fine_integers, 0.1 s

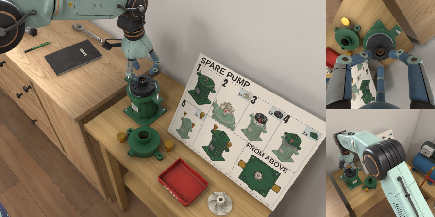R 595 145 982, 8 2 -100, 88 47 8, 46, tips 0 -32 146, 27 15 146, -27 15 146. Camera 274 -511 1625, 34 56 -75, 84 -54 -2
59534,14509,98200,15899,26402,824,4604,0,-3165,14632,2656,1534,14624,-2660,1541,14603

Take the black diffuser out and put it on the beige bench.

59485,14569,97296,16227,26948,-96,4852,0,-3261,14665,2778,1611,14664,-2783,1619,14644
